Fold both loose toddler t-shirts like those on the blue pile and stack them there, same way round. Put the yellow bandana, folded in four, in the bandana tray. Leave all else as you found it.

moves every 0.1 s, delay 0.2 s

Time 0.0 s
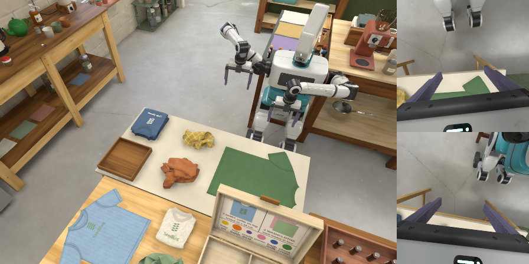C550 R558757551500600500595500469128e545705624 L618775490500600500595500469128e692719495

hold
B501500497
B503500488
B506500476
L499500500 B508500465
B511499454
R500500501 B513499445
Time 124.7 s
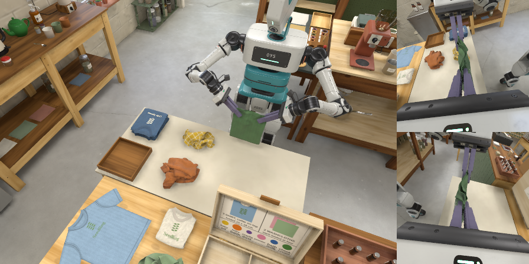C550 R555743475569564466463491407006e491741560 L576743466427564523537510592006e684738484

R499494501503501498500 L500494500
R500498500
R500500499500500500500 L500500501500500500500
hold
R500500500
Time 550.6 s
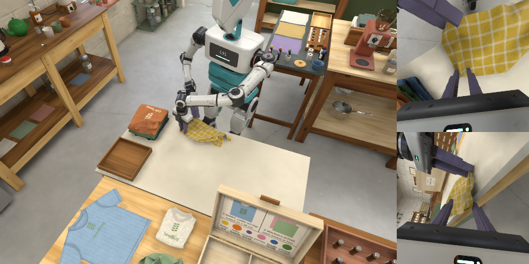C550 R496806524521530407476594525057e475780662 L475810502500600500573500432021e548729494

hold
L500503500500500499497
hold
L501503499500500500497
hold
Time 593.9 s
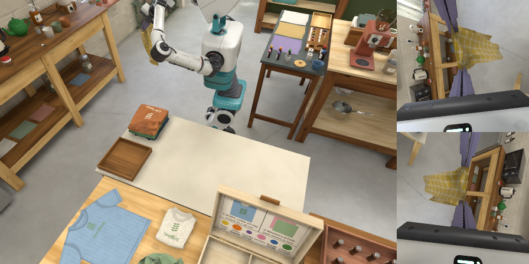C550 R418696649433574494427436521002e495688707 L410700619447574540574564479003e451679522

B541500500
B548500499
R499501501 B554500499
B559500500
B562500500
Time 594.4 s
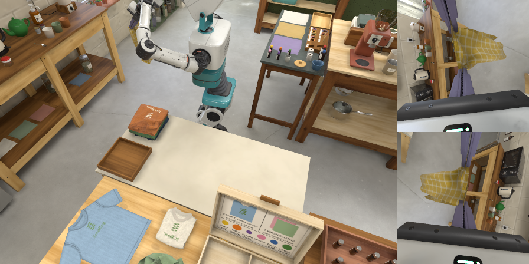C550 R397696656433574494427435521002e477689713 L389700625447574540574564479003e432679528

B566500500
B568500499
B570500499
B570500500
B569500500
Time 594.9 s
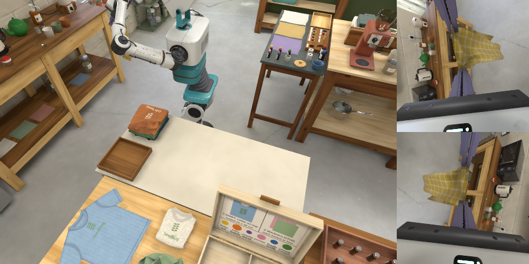C550 R367697665433574494427435521002e443689723 L358700634447574541574564479003e398679538

B567500499
B565500499
B561500500
B557500500
B551500500
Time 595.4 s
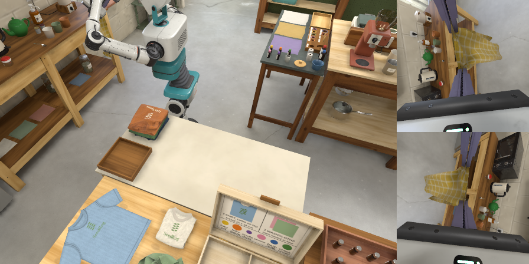C550 R327697676433574494426436521002e407689733 L319700646447574541574564479003e362679548

B545500500
B538500500
B531500500
B523500500
B515500500
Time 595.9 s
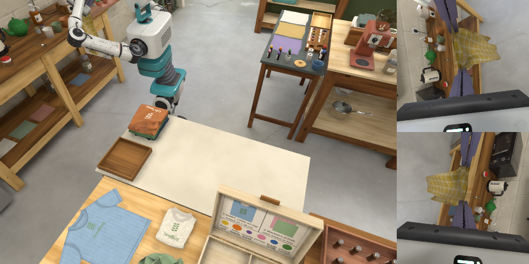C550 R303697684433574494426436521002e381689741 L294700653447575541574564479003e336679556

B507500500
B503500502
B504500508
B509500515
B514500523
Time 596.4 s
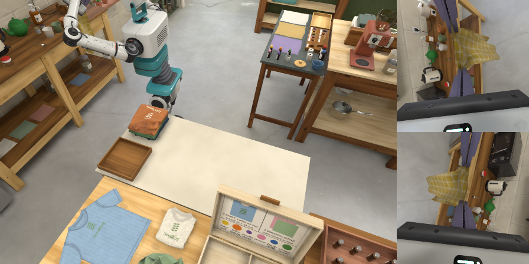C550 R297697685433574494426435521002e374689743 L289700654447574540574564479003e329679558

B519500530
R499500499 B523500536
L499500499 B526501542
B529502549
R500500499 B533502554
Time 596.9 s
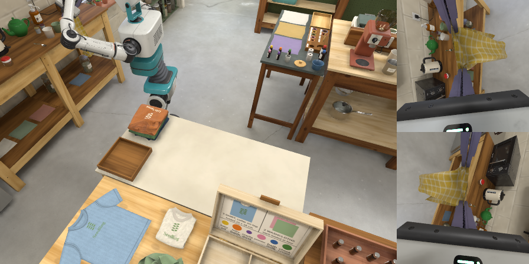C550 R285697675434574487425435514002e356689740 L280700644443574535575564486003e329679551

L500500498 B536502559
B539502564
B542502569
R500500499 B544503572
B546503575
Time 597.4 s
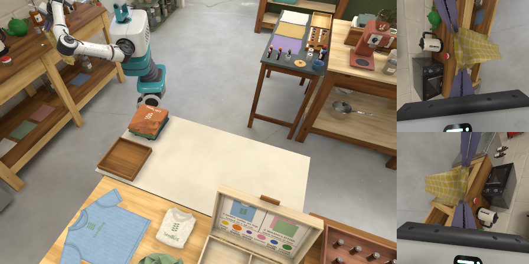C550 R261697648438574474424436498002e316689726 L262700616437574523577564502003e330679536

R500500499 L500501499 B547504578
B549504581
B550504582
L500500499 B550504583
B550504584
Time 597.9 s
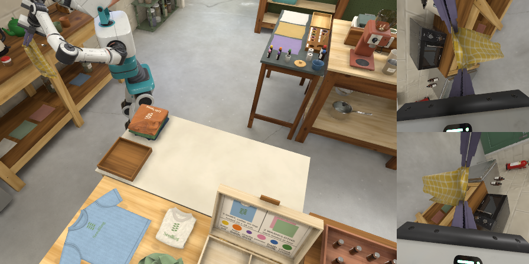C550 R236697598450574455428436473002e269689694 L248700568433574501572564526003e336679516

B550504584
B550504582
B549503581
B548503579
B546503576
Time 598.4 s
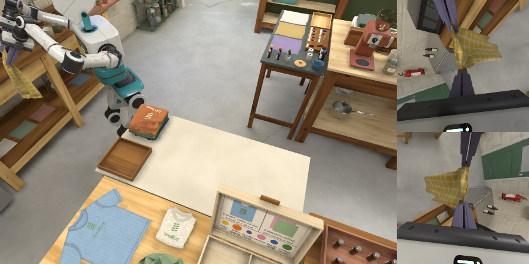C550 R229697545466574442440436452002e229689646 L249700520436574480560564548003e350679498

B544503573
B542503570
B540503565
B537502560
B533502556
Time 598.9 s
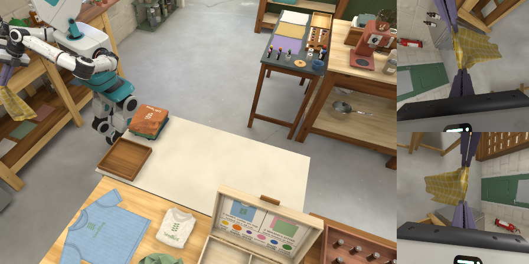C550 R236697501482574435454436439002e209689594 L261700483443574465546564561003e366679486

B530501550
R500499501 L500499501 B527501544
B523501538
B519501531
B515500524
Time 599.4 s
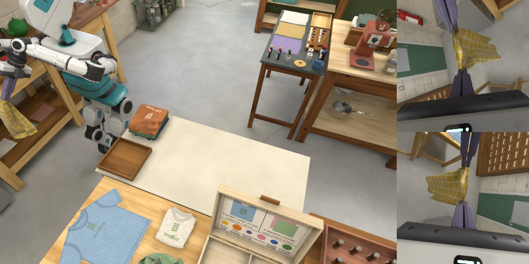C550 R249697469496574433468436431002e203689554 L278700456452574454532564569003e379679481

R500499502 L500500501 B510500518
R498500502 L499500501 B506500511
B503500504
B506500500
B514500500
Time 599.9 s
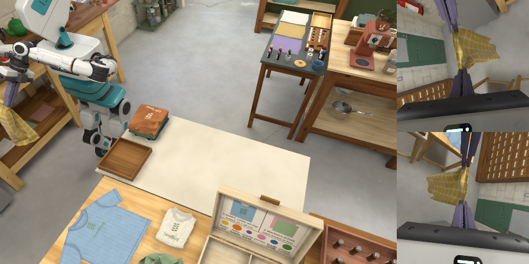C550 R256697457502574433474436428002e203689537 L286700446456574450526564572003e385679480

B525500500
B535500500
B543500501
B550500501
B556500501
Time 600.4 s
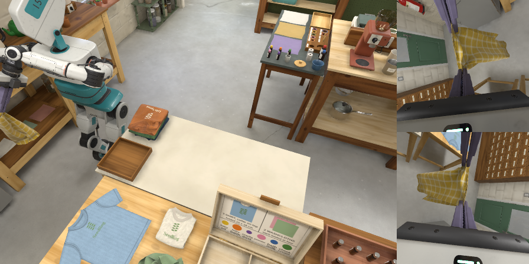C550 R253697448502574433474435428002e200689528 L282700437456574450526564572003e381679470

R500500499 B561500501
B565500501
B567500501
B568500501
B567500501
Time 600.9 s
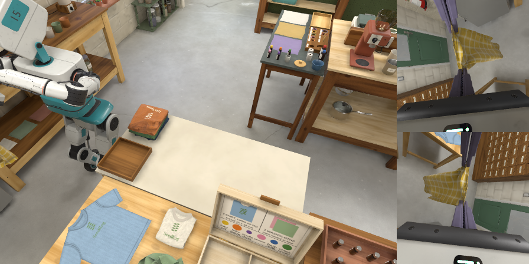C550 R241697414502574433474436428002e189689498 L271700404456574450526564572003e371679441

B565500501
B561500501
B556500501
B549500500
B542500500
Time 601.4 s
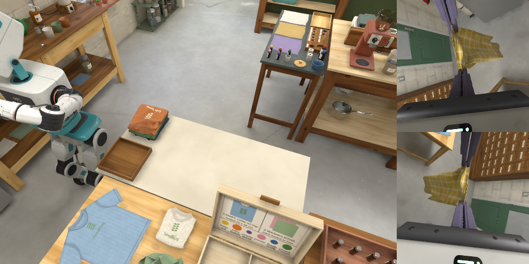C550 R229697380502574433475436428002e177689463 L259700370456575450526564572003e359679407

B534500501
B525500501
B516500500
hold
B500500503
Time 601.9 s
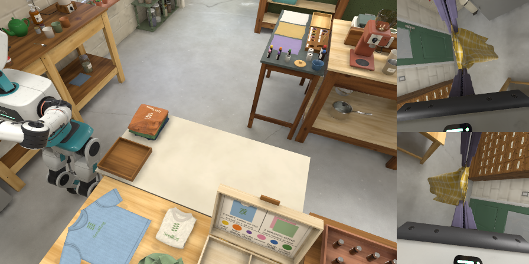C550 R223697362502574433475436428002e170689443 L253700351457575450526564572003e352679387

B499500510
B500500517
B500500524
B499500530
B499500537
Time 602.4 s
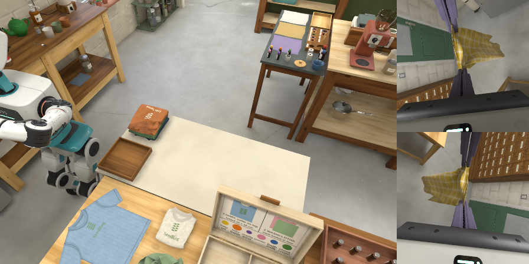C550 R227697359505574433477435427002e171689438 L258700350458574448523564573003e354679388

R501499500 B499500543
R501500499 L501500499 B499500549
B498500554
L501500500 B498500559
L501500501 B498500564
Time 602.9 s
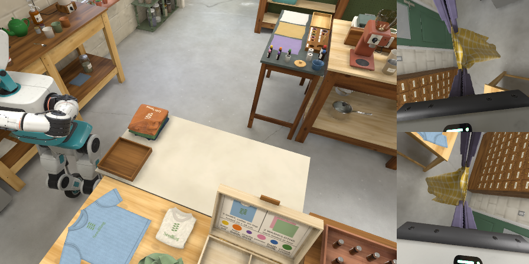C550 R248697353515574435489436424002e179689423 L280700348467574442511564576003e368679400

B498500568
R501500500 B497500572
B497499575
B497499578
L500500500 B497500580
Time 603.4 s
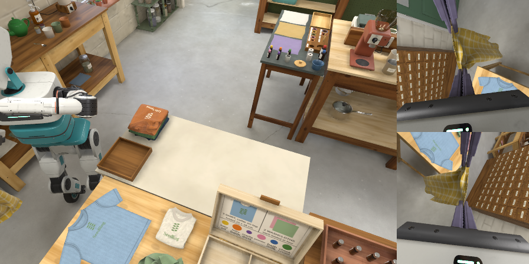C550 R284697350531574441509436424002e198689400 L315700353483574435491564576003e387679425

B497500582
B497500583
B497500584
B498500583
B498499582
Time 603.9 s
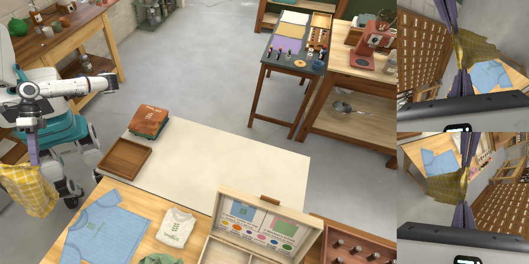C550 R325697358548574453532436430002e228689380 L354700371504574433468564570003e400679461

B497500581
B497500580
B497500578
B497500575
B498500571
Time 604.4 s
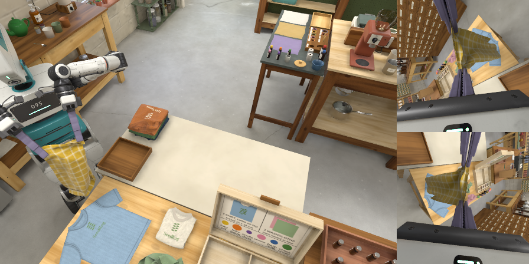C550 R362697378560574470552436444002e263689369 L385700400524574438448564557003e402679499

B498499566
B498499562
B498500558
B498500552
B498500546
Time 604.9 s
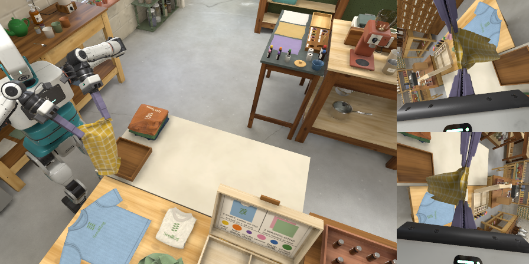C550 R386697403566574487564436459002e294689369 L403700430539574446436564542003e393679531

R499500499 B499500541
L499500499 B499500535
R500500499 B499500528
B499500521
B500500514
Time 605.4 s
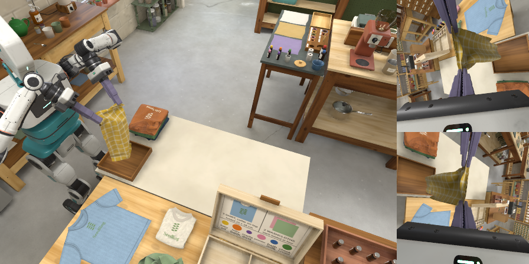C550 R398697422567574497570436470002e313689374 L410700451547574453430564531003e384679550

R499500498 L500500499 B500500508
hold
hold
L500500500
hold
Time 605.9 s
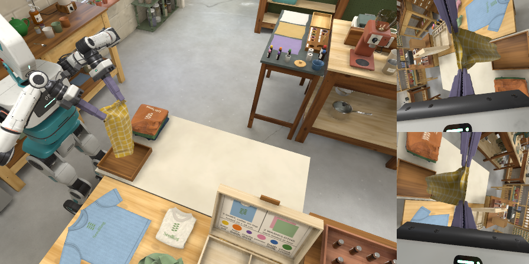C550 R400697426567574500571436472002e319689375 L412700455549574455429564528003e380679555

hold
R500500500 L500500500
hold
hold
hold
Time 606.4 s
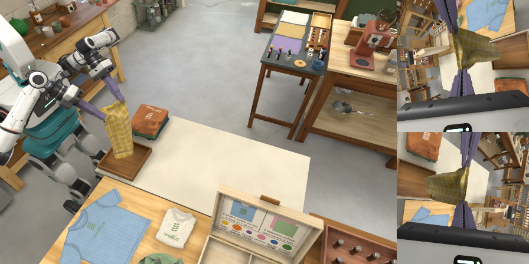C550 R400697426567574500571435472002e319689375 L412700455549574455429564528003e381679555

hold
hold
hold
hold
hold
hold
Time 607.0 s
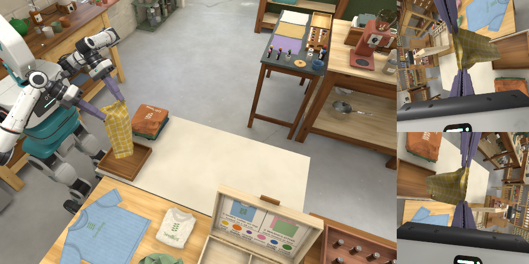C550 R400697426567574500571436472002e319689375 L412700455549574455429564528003e381679555

R494501503500500501500 L494501503
R488502506 L488502506501500502500
R480502509501500502500 L481502510501500503500
R475503511502500503500 L476503512501500503500
R474504513502500504500 L474504513502500503500
R474505513501500504500 L475505513502500504500
